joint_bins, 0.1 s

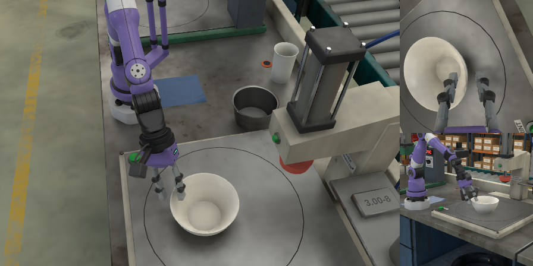R joints 41 15 111 -5 28 33, 309 -239 910, 38 -23 -90, -89 -37 -28, 30. Camera 573 -551 1567, -35 56 -75, 84 54 1

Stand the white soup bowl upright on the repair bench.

128 128 128 128 128 128 0
